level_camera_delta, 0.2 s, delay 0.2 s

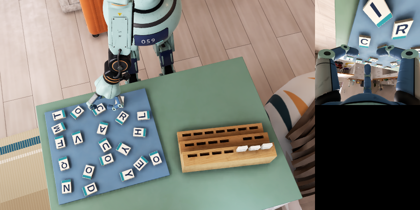R -212 1225 548, -36 90 -25, 25 -17 -95, 46, tips 0 -31 132, 27 16 133, -27 16 133. Base. Camera 1291, 0 91 41, 100 0 0

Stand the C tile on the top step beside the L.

R487503504496517496499t500500500i500500499m500500500 B500500500
